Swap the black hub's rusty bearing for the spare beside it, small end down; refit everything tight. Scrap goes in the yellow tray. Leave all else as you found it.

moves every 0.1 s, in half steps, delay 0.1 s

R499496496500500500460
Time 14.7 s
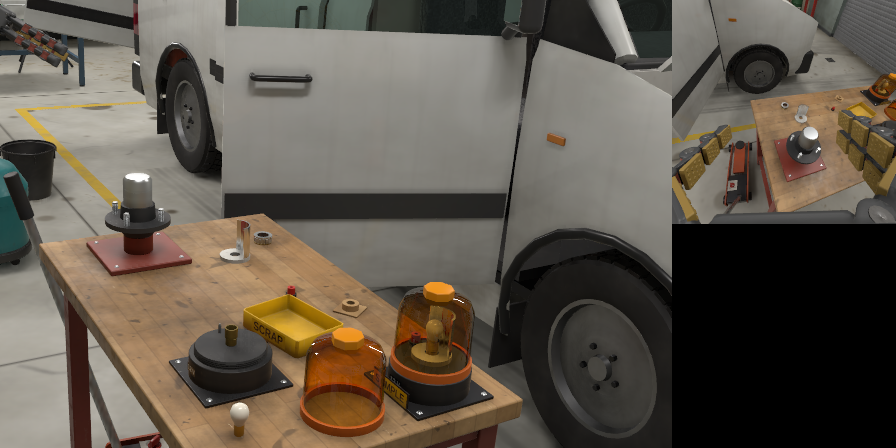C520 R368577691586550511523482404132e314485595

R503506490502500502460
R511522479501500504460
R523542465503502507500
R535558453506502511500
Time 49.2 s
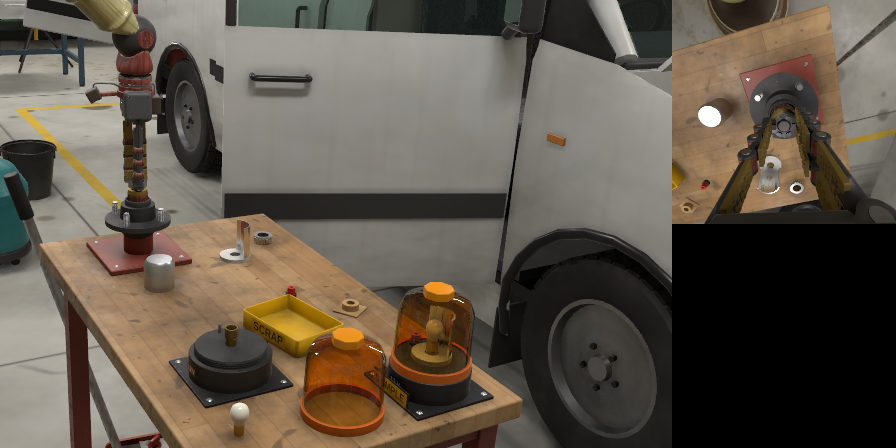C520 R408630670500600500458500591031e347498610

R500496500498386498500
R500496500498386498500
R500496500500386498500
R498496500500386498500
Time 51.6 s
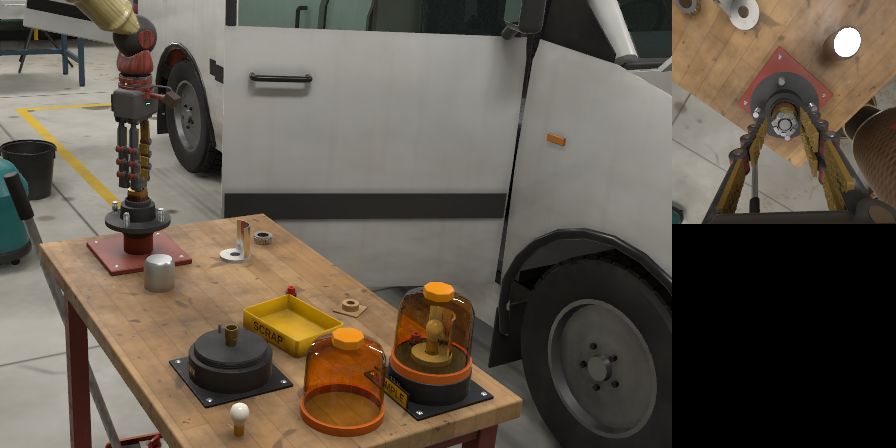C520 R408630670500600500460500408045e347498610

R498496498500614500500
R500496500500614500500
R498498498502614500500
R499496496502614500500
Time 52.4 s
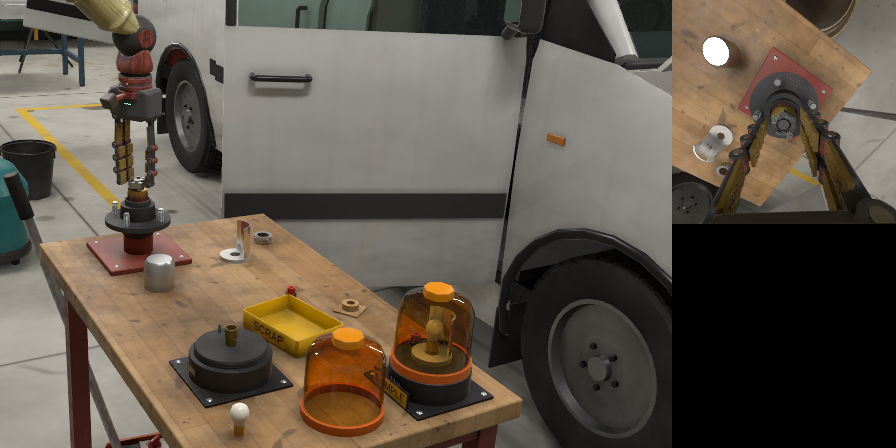C520 R408630670500600500413500549045e347498610

R498496498500614500500
R498496498500612500500
R498496498502612500500
R499496496502614500500
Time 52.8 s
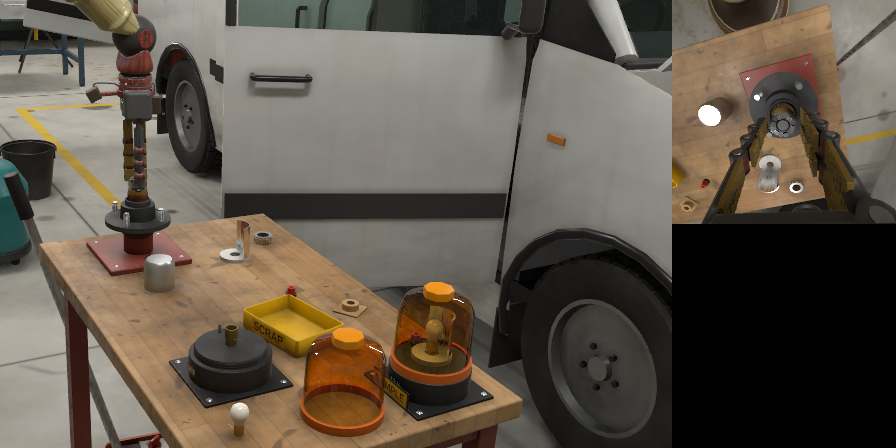C520 R408630670500600500477500597045e347498610

R499496496502614500500
R498496498500614500500
R498496498500614500500
R498496498502614500500
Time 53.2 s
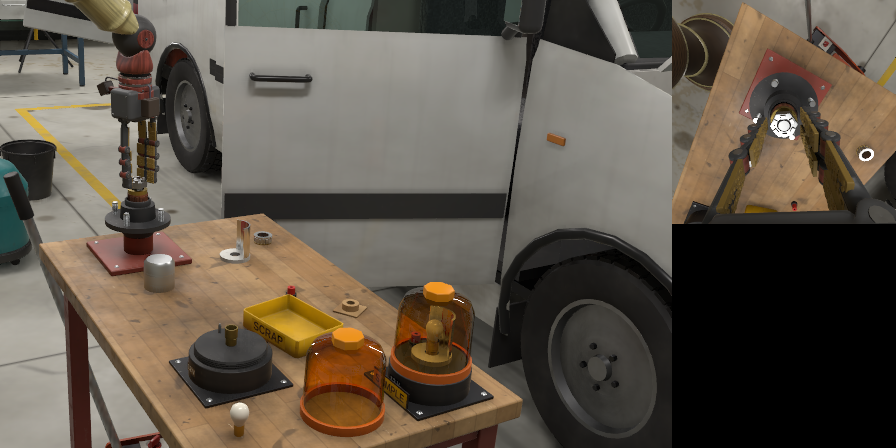C520 R408630670500600500557500582045e347498610

R498498498502614500500
R498496498502614500500
R498496498500610500475
R498496498500592500500
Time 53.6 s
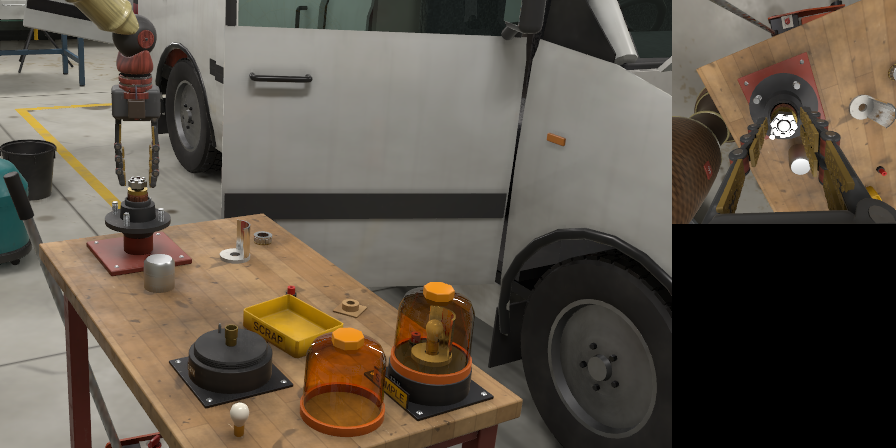C520 R408630670500600500599500513045e347498610

R498498498500570500500
R498496498500540500500
hold
hold
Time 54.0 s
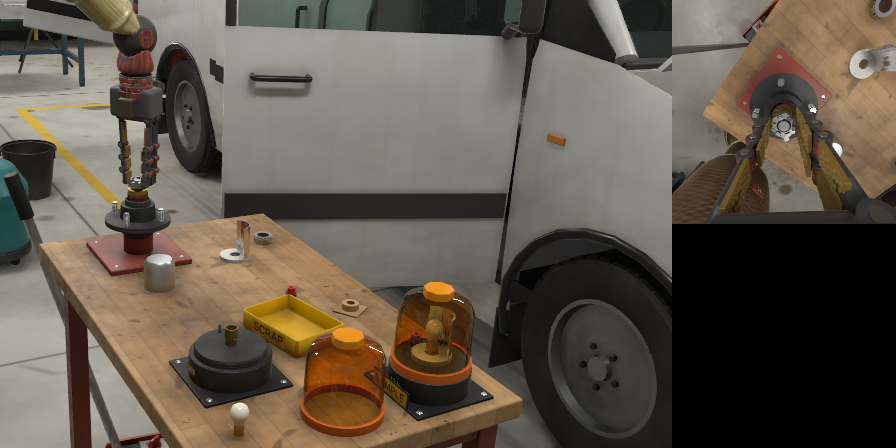C520 R408630670500600500595500470034e347498610

hold
R497496495
hold
hold
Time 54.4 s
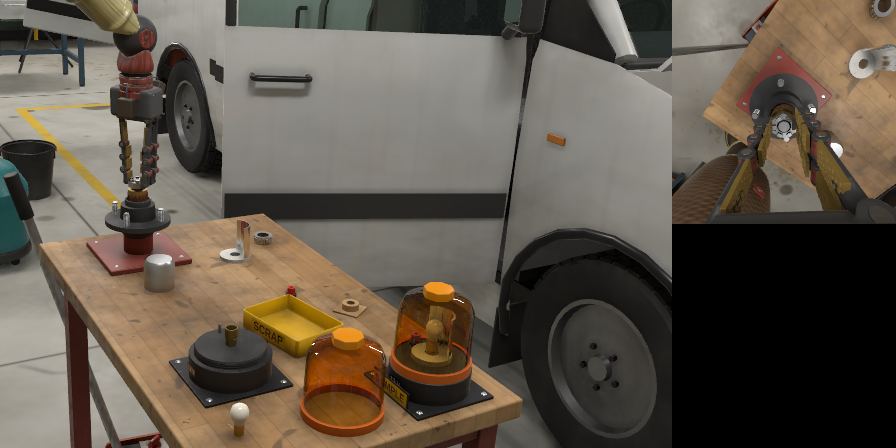C520 R408630670500600500595500470031e347498610

R497496495500452500500
R497496495500406500500
R497496495500386500500
R499496496500386500500
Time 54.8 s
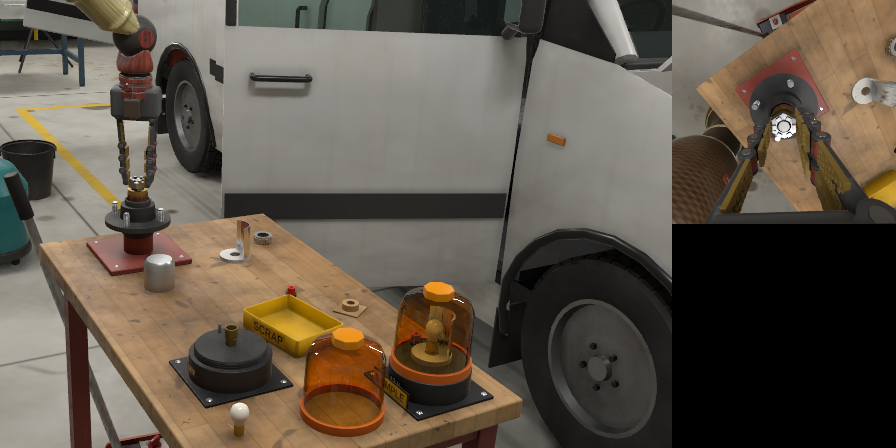C520 R408630670500600500599500513031e347498610

R499496496500386500500
R499496496500384500500
R501496496498384498500
R501496496498386498500
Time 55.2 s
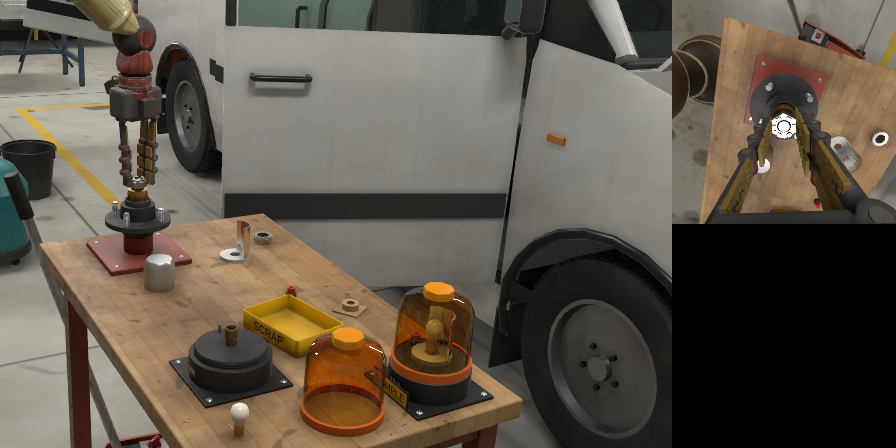C520 R408630670500600500557500582031e347498610

R500496498500386500500
R500496498500386500500
R502496498500386498500
R502496500498386498500
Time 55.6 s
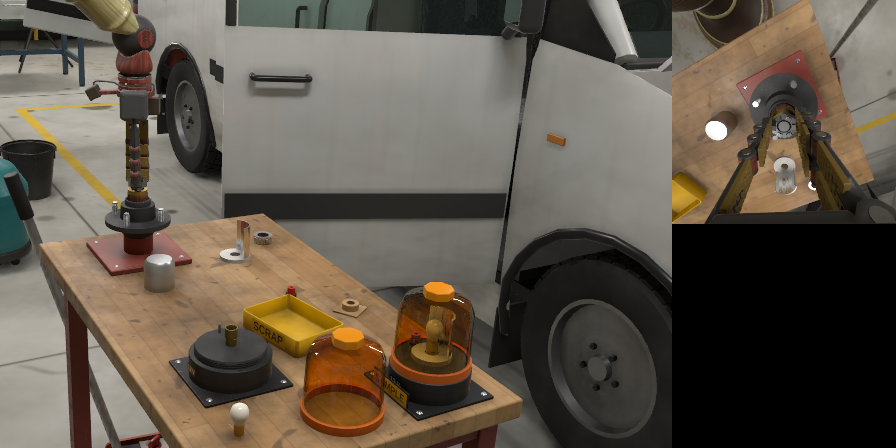C520 R408629670500600500478500597031e347498610

R502496500498386498500
R502496500500386498500
R500496500500386498500
R500496502500386498500
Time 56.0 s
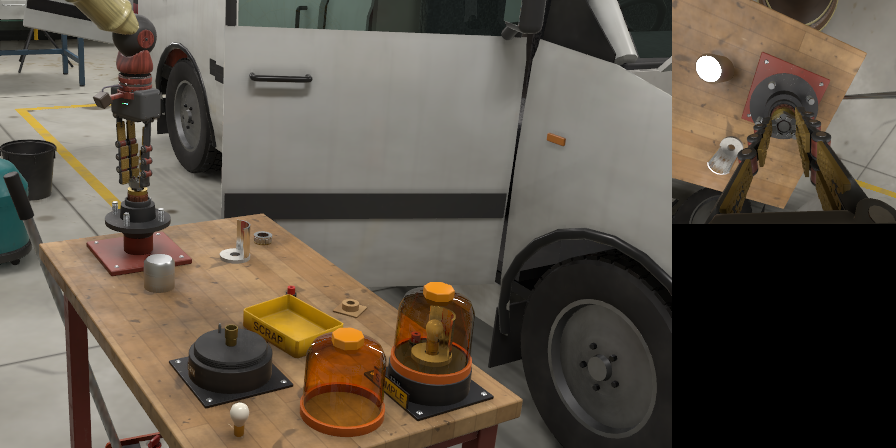C520 R408629669499600500413499549031e347498610

R500496502500386498500
R500496502500386498500
R498496502500386498500
R498496502500386498500
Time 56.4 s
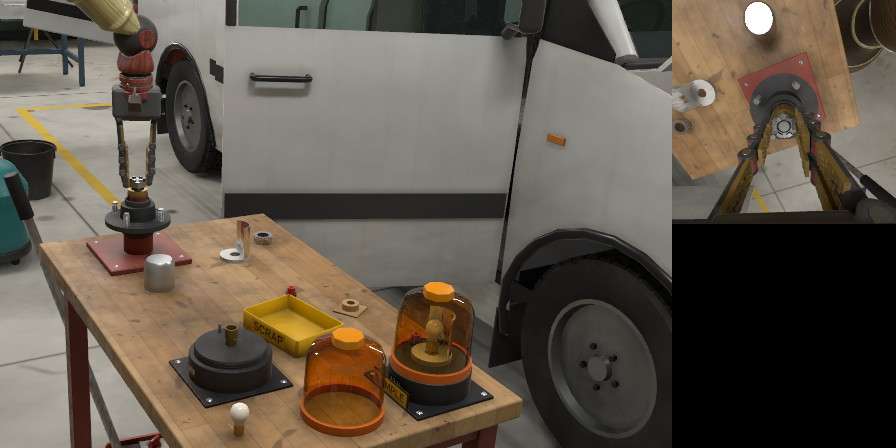C520 R408629669499600500405499468031e347498610

R498496502500386498500
R496496501500386498500
R496496501500386498500
R496496501500390498514
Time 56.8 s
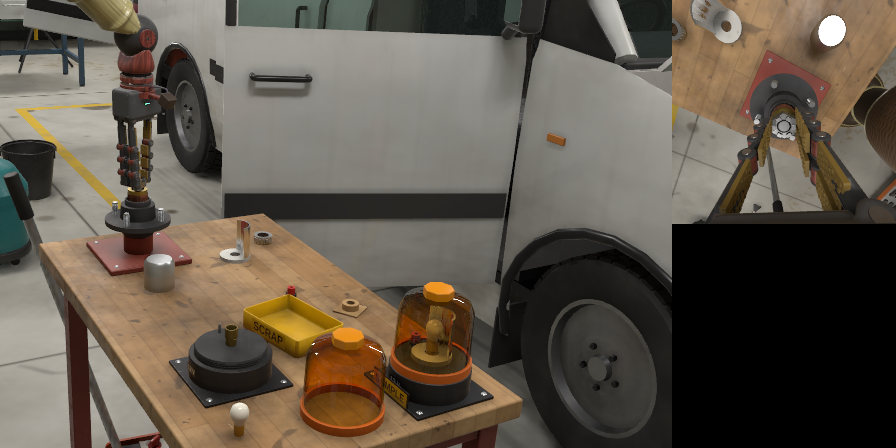C520 R408629669500600500460499408031e347498610

R494496499500406500500
R494496499500428500500
R494496499502460500500
hold
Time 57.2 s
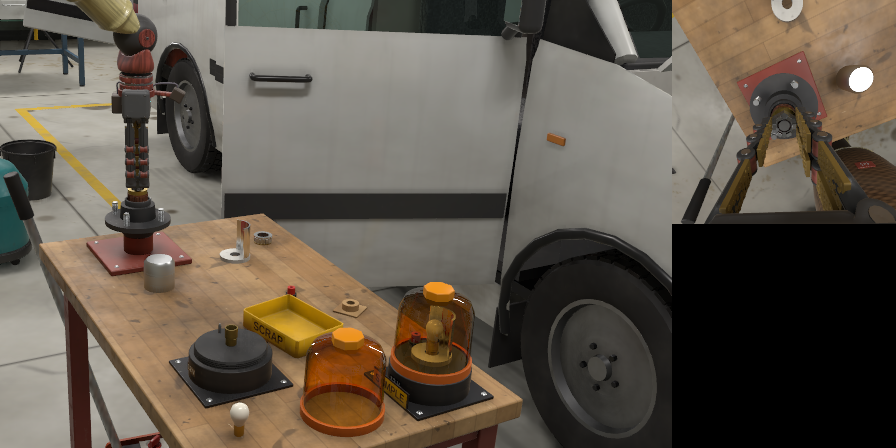C520 R408629670500600500520500402035e347498610

hold
hold
hold
hold
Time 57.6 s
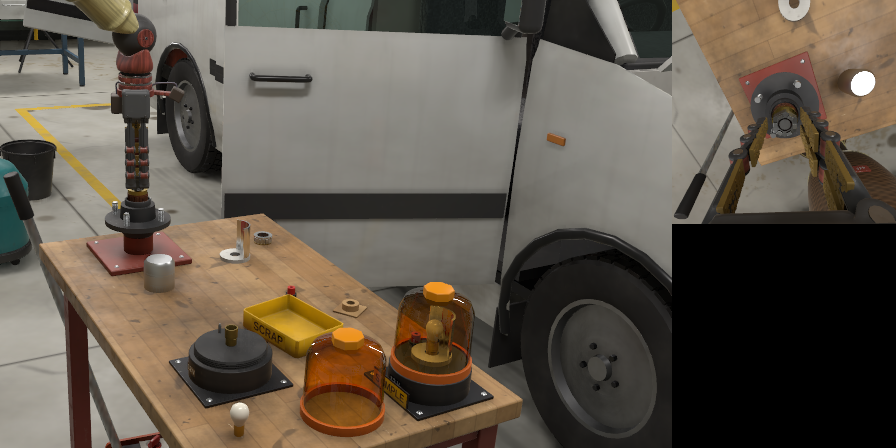C520 R408629670500600500522500403045e347498610

hold
R498496498500546500500
R498496498500592500500
R498498498500612500500
R499498496500614500500
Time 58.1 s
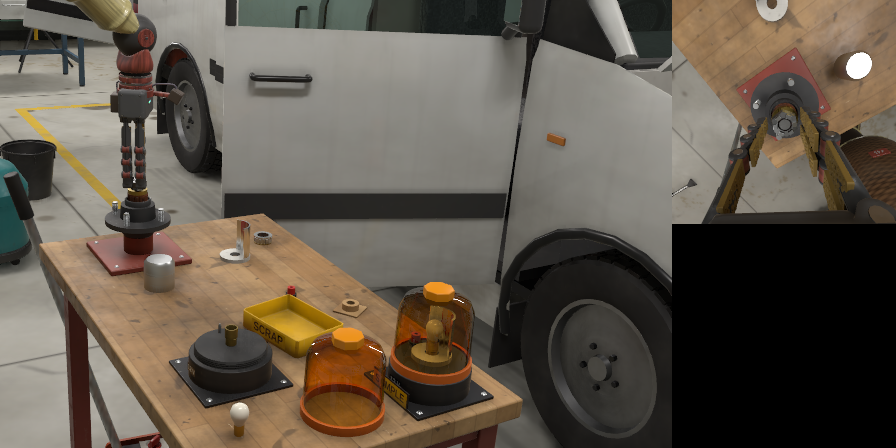C520 R408629670500600500490500400045e347498610

R499496496500614500500
R498496498502614500500
R498496498502614500500
R499498496500614500500
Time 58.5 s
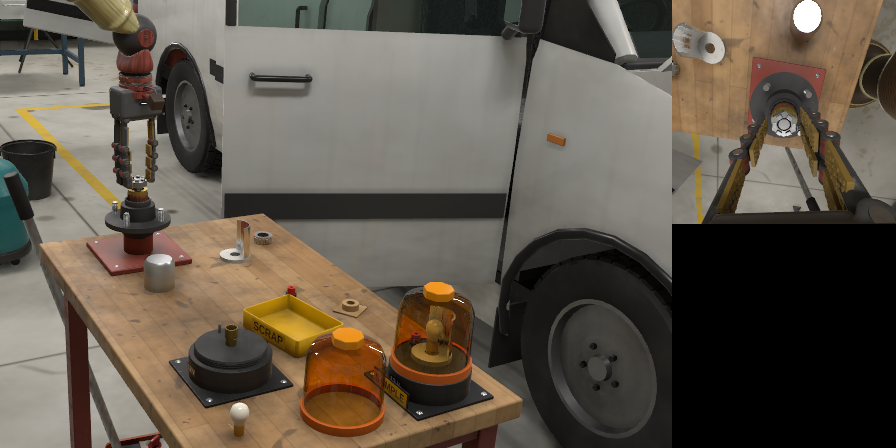C520 R408629670500600500420500440045e347498610

R500496498500614500500
R498496498500614500500
R498496498502614500500
R498496498502612500500
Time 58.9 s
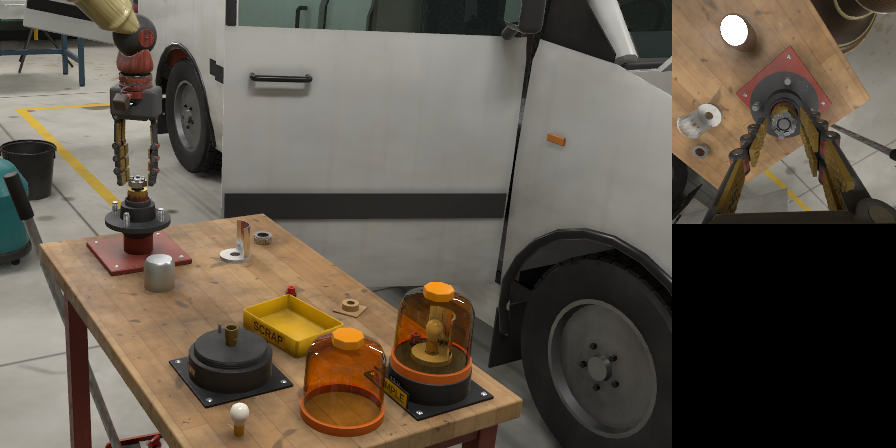C520 R408629670500600500402500520045e347498610

R498496498500612500500
R498496498500614500500
R498498498502614500500
R499498496502614500500
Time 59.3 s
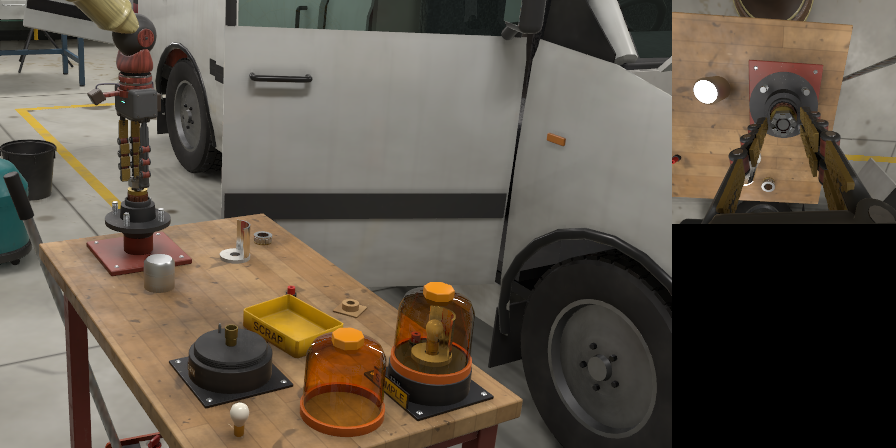C520 R408629670500600500448500586045e347498610

R499496496500614500500
R498496498500614500500
R498496498502614500500
R498498498502614500500
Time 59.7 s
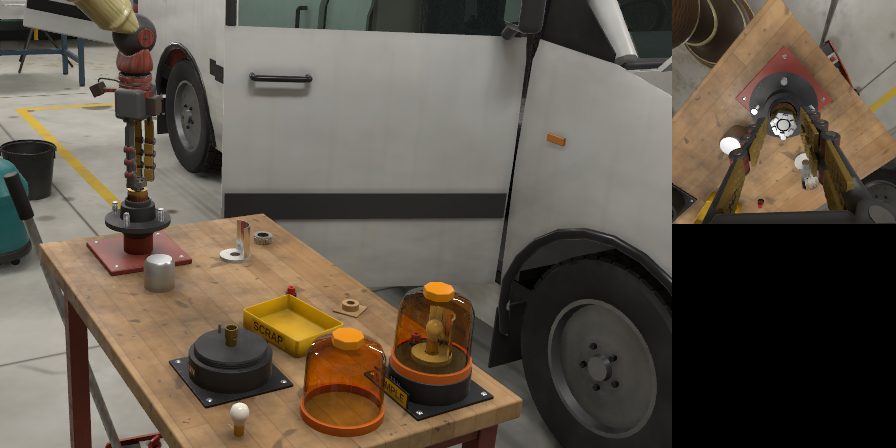C520 R408629670500600500529500596045e347498610

R498496498502614500500
R498496498500614500500
R498496498500614500500
R498496498502610500475
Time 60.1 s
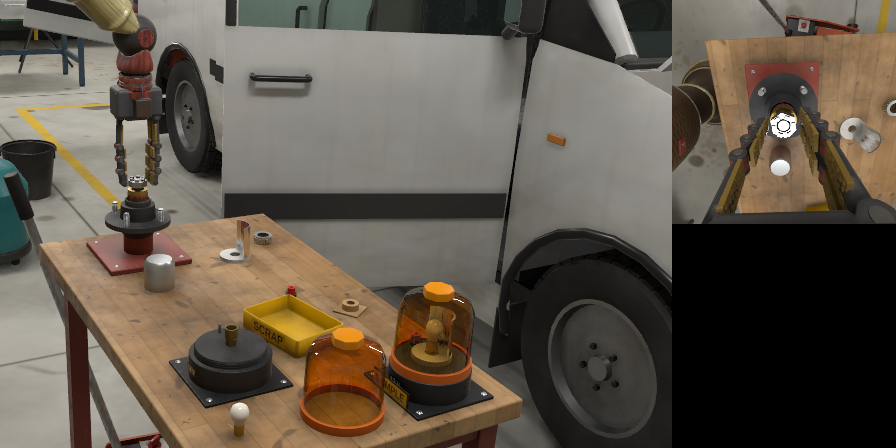C520 R408629670500600500591500542045e347498610

R499496496502592500500
R499496496500570500500
R498498498500538500500
hold
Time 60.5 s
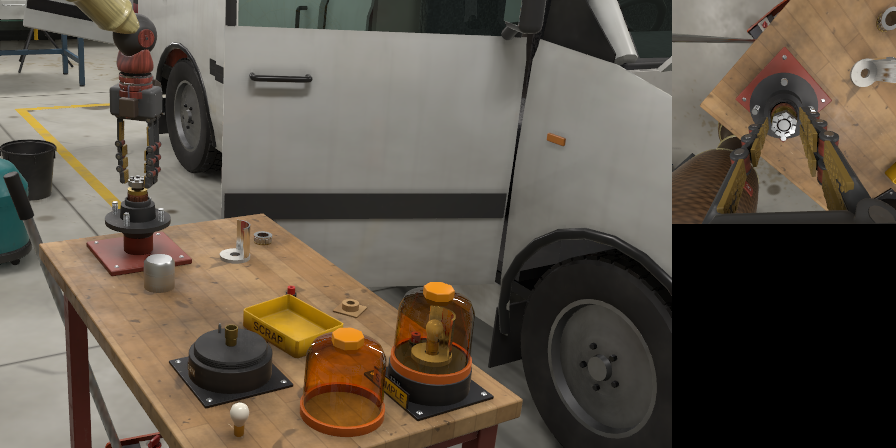C520 R408629670500600500597500476040e347498610

R498498498500502500500
hold
hold
hold
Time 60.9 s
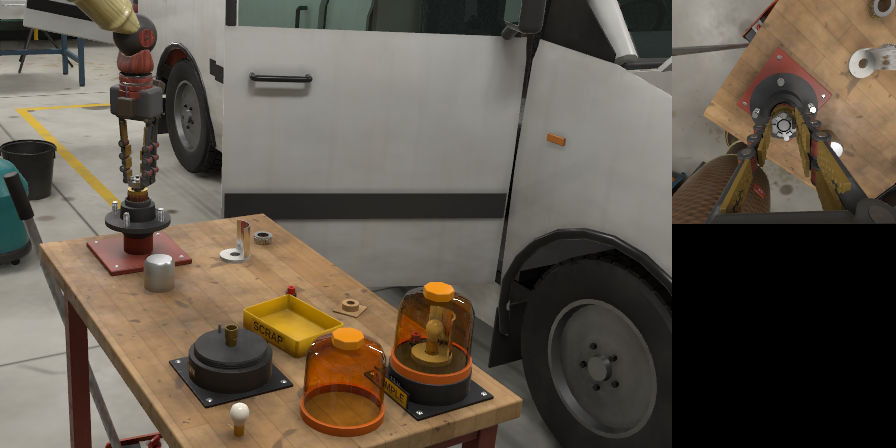C520 R408629670500600500596500470031e347498610

R498496498500454498500
R498496498500406498500
R498496498500386500500
R498496498500386500500
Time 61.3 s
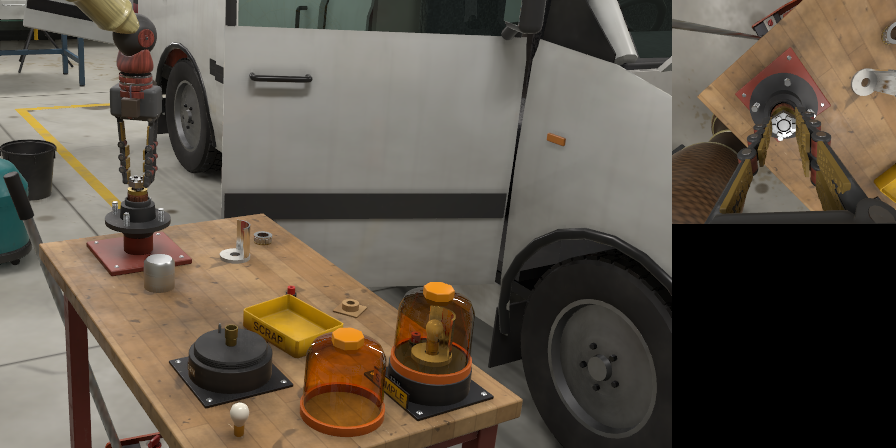C520 R408629670500600500600500503031e347498610

R498496498500386498500
R498496498500386498500
R498496498498386498500
R498496498498386498500
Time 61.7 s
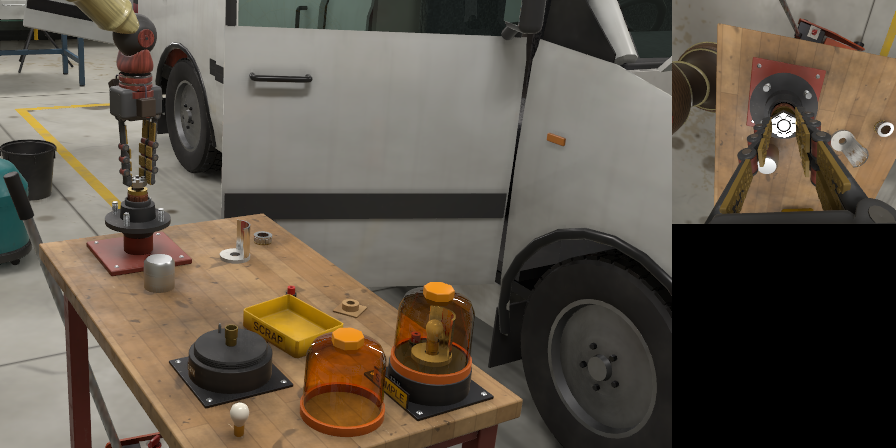C520 R408629670500600500565500576031e347498610

R498496498500386498500
R500496498500386500500
R500496498500386500500
R500496498500386498500
